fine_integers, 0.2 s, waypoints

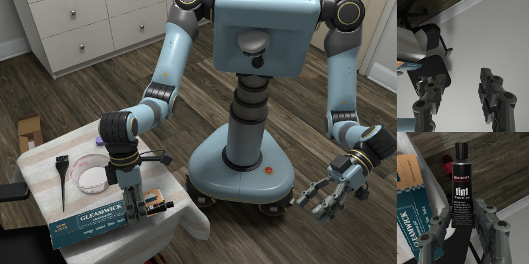R 708 -272 813, 31 14 -94, 84 43 34, 34. L 668 132 860, 64 -66 -40, 76 48 44, 50. Camera 1141 -66 1553, -70 -9 -71, -14 99 1
70782,-27163,81261,15187,24924,4192,3393,66838,13230,85961,11943,15838,-1944,4959

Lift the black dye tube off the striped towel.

72281,-21702,81596,16176,24992,4386,2551,67081,11847,85599,12864,14194,-1439,4956
